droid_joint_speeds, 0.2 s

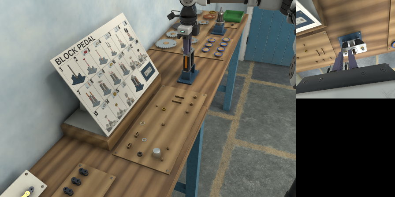R joints 85 98 -89 98 98 -90 15, 667 -301 146, 0 0 -100, -3 -100 0, 16. Torso joints 687. Camera 354 624 643, 39 -69 -61, -89 -45 -7

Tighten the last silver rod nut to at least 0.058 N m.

[0.00, -0.08, 0.07, 0.03, -0.10, -0.08, -1.98, 0.85, 0.001]
